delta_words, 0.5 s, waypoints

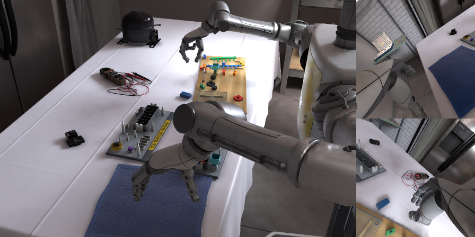R 54 729 1604, -1 100 0, -99 -1 17, 22, tips 15 31 134, 25 70 135, 7 70 136, -10 44 71. L -27 618 660, 0 100 0, 99 0 -15, 104, tips 9 10 133, 25 -112 135, 6 -113 135, -11 -113 131. Base. Camera 875, 0 54 84, 100 1 0

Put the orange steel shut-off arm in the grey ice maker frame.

R right 60 down 24 away 94 ccw 2 open 1t500500500i500500500m500500500r500500500 L right 0 B500500500
